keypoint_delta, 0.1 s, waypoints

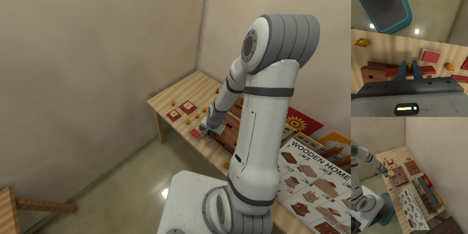R 188 704 386, 0 100 0, -83 0 56, 16. Base. Camera 819, 0 81 59, 100 0 0

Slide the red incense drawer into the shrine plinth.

R489521453485500506515500494 B499500500
